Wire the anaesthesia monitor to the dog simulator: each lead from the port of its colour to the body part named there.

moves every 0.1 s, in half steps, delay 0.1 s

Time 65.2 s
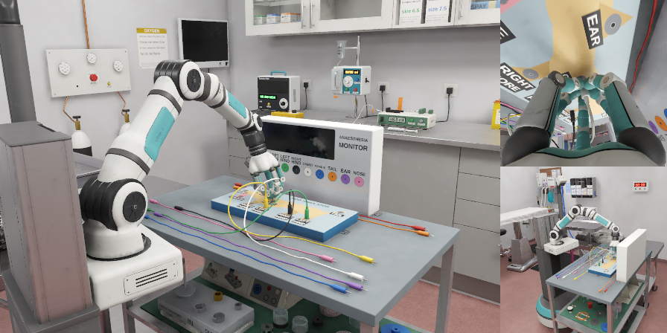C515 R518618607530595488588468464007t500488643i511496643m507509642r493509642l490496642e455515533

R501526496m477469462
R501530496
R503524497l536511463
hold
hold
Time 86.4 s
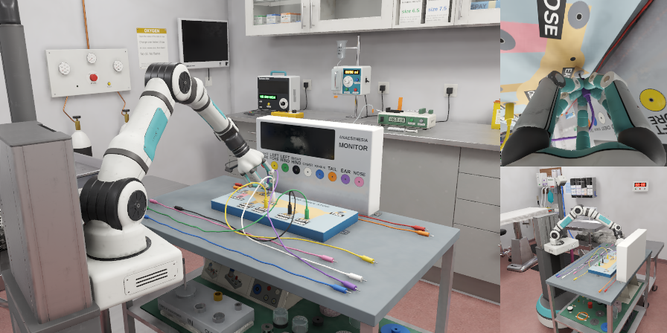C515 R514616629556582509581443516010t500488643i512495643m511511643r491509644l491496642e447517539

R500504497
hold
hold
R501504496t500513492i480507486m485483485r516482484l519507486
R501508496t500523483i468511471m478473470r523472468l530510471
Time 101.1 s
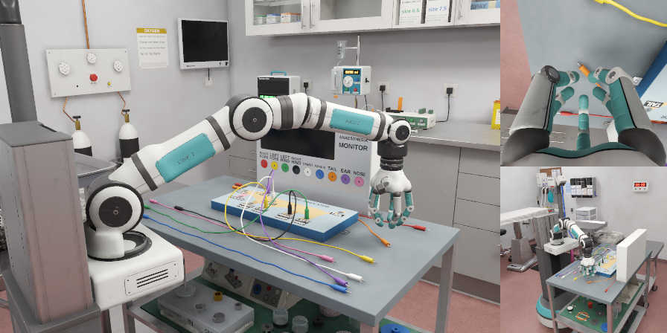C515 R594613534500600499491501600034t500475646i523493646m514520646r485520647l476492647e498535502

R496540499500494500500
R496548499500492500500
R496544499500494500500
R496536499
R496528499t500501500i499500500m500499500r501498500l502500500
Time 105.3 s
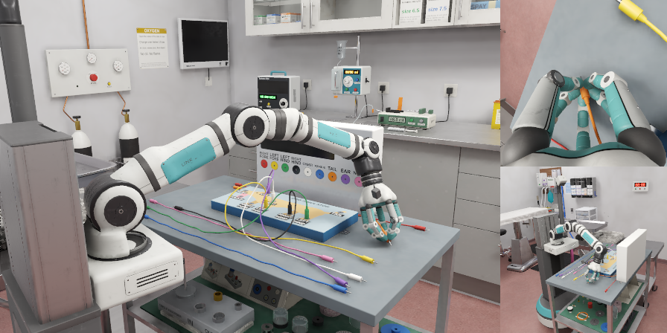C515 R594626535519588457465547581010t500487643i512496643m508510642r492509642l489496642e496542516

R496466505503498497500
R491446513507500495500
R483434522515502495500
R474422538529506494500l513506491
R465418555544512496500
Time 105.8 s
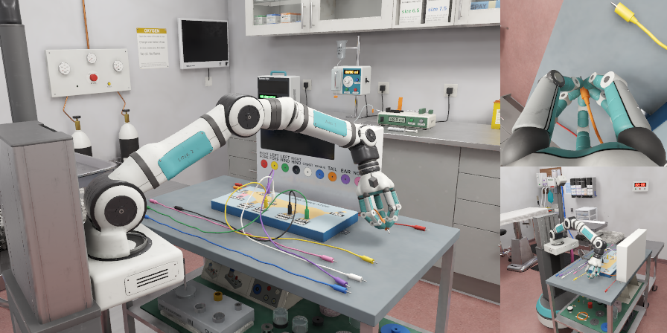C515 R593616538522590462466543584010t500487643i512496642m508510643r492509642l489496642e492533515

R459430565552518501500
R456450568555522504500m491490492
R458470569558526506500
R456484571557528511500
R456502571555530516500
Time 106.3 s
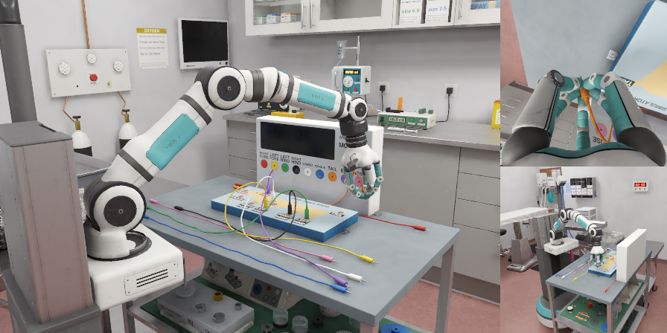C515 R582601557519598504483500599010t500487643i512496642m508510643r492509642l489496642e482517508

R455520569551532518500
R463542558538528517500
R472552544525518517500i485506489
R483552525512508513500
R494542510502502507500
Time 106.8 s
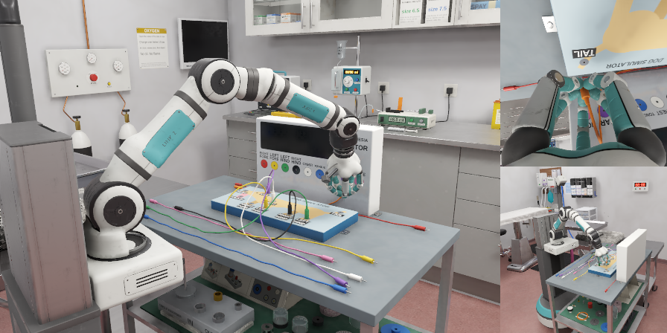C515 R571609576509592538512461591010t500487643i512496642m508510643r492509642l489496642e481516508

R496522502
hold
hold
R500498497
hold
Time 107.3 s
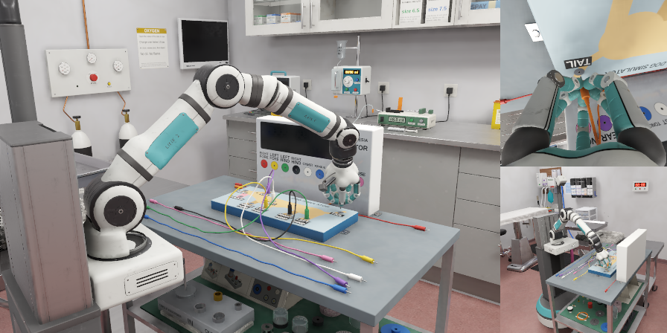C515 R570613577508592538513461591010t500487643i512496642m508510643r492509642l489496642e482517508

hold
R501498498t500507496
hold
hold
hold
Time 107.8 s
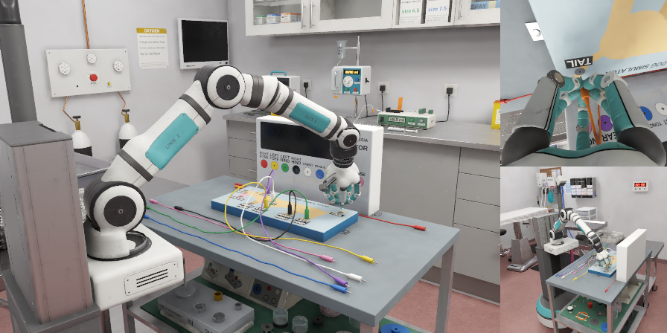C515 R571613577508592538513461591010t500487643i512496642m508510643r492509642l489496642e482517509

R498500499
R498506499
R498512499
R498514499r510489491
R498512499
R498510499
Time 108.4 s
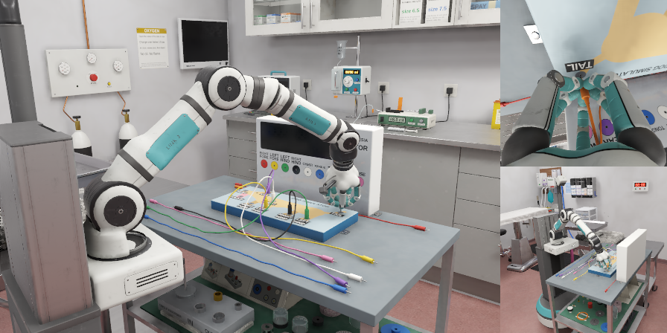C515 R571616577508592538513461591010t500487643i512496642m508510643r492509642l489496642e483518509

R500506497
R500504497
Rl513506491
hold
Rt500511493i480508484m489486488r513485486l518508486
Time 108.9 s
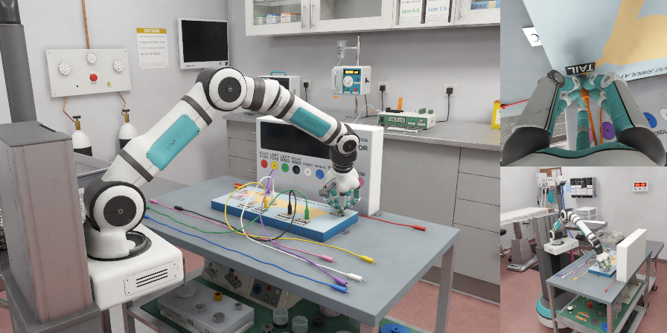C515 R571617577508592538513461591010t500487643i511496642m508510642r492509642l489497642e483519509

R498504499t500521485i468511470m481475474r520475472l530512472
R498508499t500525480i464512462m478471466r523471464l534513464
R498516499
R500522500t500523481
R500524500
R500528500m478471466r523470465
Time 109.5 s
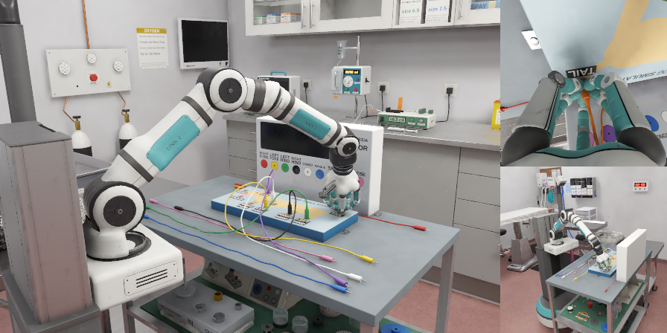C515 R570619577508592538513461591007t500489641i511497641m508510642r493509642l490498641e484519509

Rt500522483l533511466
R500520500t500523481i465510466m478470465r522470465l533509467
hold
hold
R500510500
R500504500
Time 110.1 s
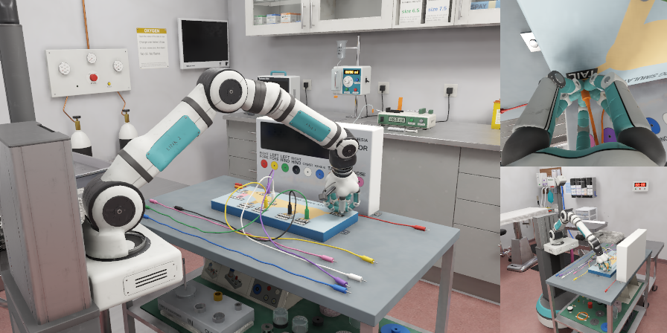C515 R570620577508592538513461591007t500490641i511497641m508510642r493509641l490497641e484520510

R500500500
R500496500t500518486i472509475m482476475r518476475l527508476
R500498500t500507496i489504493m493491493r507491493l510503493
Rt500501500i499500500m499500500r501500500l500501500
R500498500t500501500m499500500l501501500
R500494500r501499500
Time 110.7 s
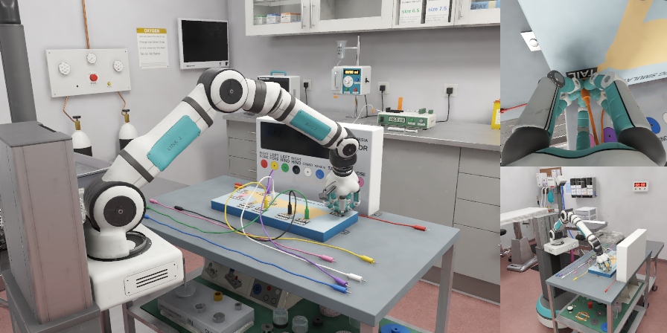C515 R570620577508592538513462591010t500488642i512496642m509510643r492510642l489497642e484520510

R500486500i498501499r501498499l502501499
R500480500t500503498m498498499
R500480500i497502498r502497498l503501498
Rt500504497m498497498l504502498
Rt500505496i496502497l504502497
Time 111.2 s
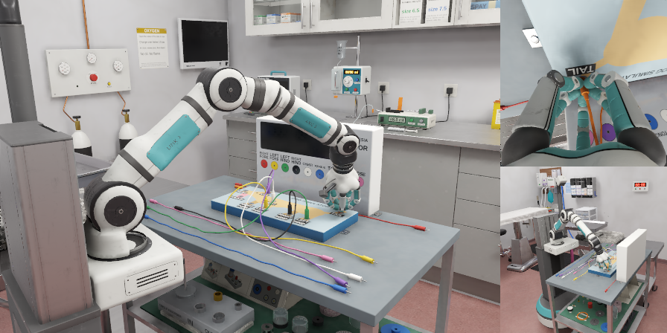C515 R570618577508592538513462591012t500487643i513496643m509511644r491510643l488496643e483519509

Ri495503497m497497497r503497497l505502497
R498492499t500504496i496502496m498498497r502498497l503502496
R497478495t500500497i500501497m500501498r500501498l500501497
R491462489503500497500t500494500i505499499m503505500r496506500l493499500
R480444483t500489503i509498502m505509502r494509503l488497503
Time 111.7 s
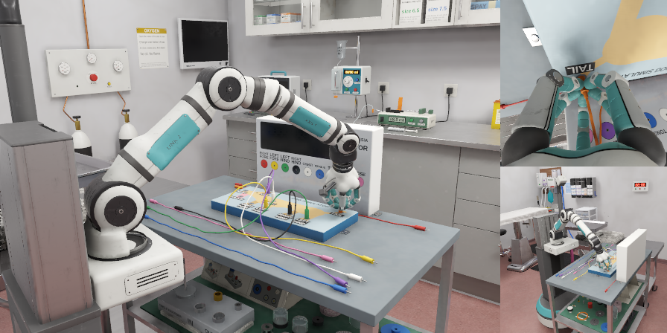C515 R570615577508592538513461591011t500487640i513496641m509511642r492511641l489497641e481516508

R469430478501502496500t500489506i511496505m506509504r494509505l488496505
R453412477504504495500t500492504r495508504l491496504
R436400476505506497500t500496503r497506503l495498503
R424398481509516502500t500497502i503499502m501502502
R417402488512530511500i502499501m501501501r500501500
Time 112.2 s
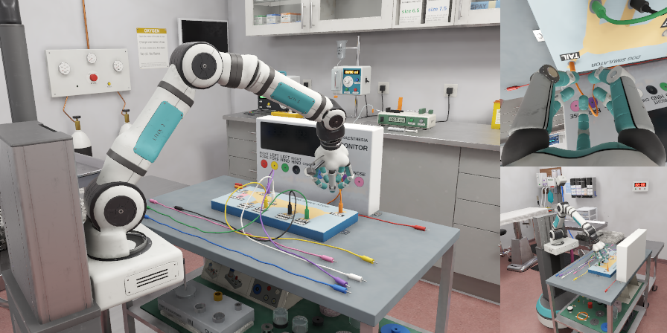C515 R558592571514590541515457589037t500474646i524493646m515521646r484523647l475492646e462500498

R412412497515544519500r500499500
R408422504517552526500
R410436514519556530500r500499500
R414450525519556536500
R420464533519556538500
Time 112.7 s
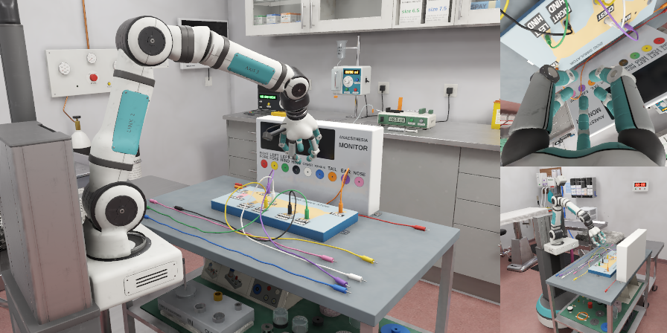C515 R536572572516586548556452568038t500473647i526492646m516521647r484522647l475492646e443492490

R426476539517556541500
R431488545516554546500
R435498552514552547500
R440510559510550549500
R442516563507550549500
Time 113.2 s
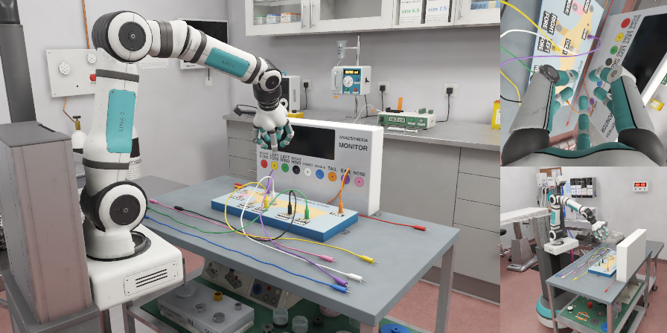C515 R516567585509584554595476521038t500473647i526492646m516521647r484522647l475492646e435490487

R446524570505550549500
R447532576502550549500
R450542584498550551500
R452548588495550551500
R456554592493548547500
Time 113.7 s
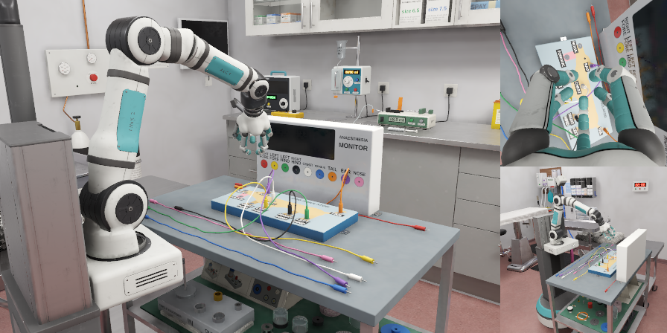C515 R499577608494584554591526468038t500473647i526492646m516521647r484522647l475492646e442494501

R461558596492546546500
R464562599491544543500
R467564598493542539500
R471566600492540533500
R476566599493536529500
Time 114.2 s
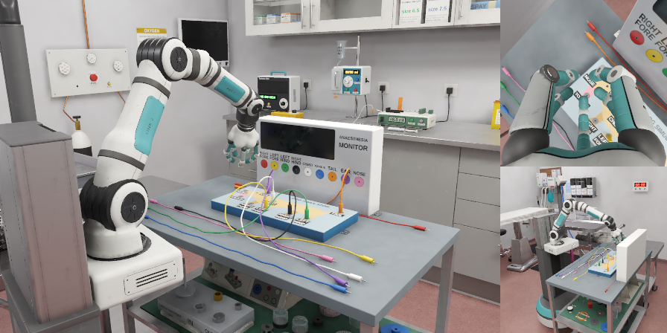C515 R489592633483584551558550436038t500473647i526492646m516521647r484522647l475492646e450503520

R484566600497530524500
R491562598500522518500
R499552582504514511500
R507536565
R514520544506502500500
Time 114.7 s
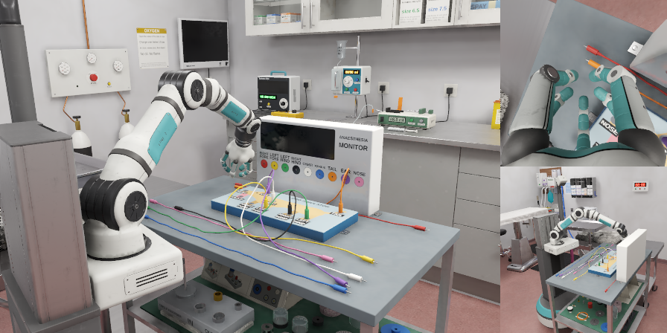C515 R485610660478583552529556423038t500473647i526492646m516521647r484522647l475492646e456524541

R516512527507502498500
R511502512
R504498501
hold
hold
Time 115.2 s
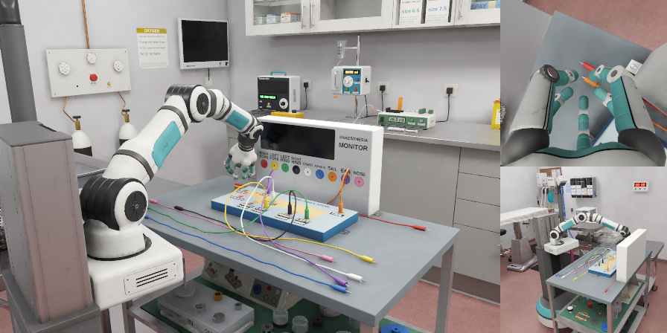C515 R488614668480581555528559424038t500473647i526492646m516521647r484522647l475492646e458531546

hold
hold
R500496497
R500494497
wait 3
R495510509
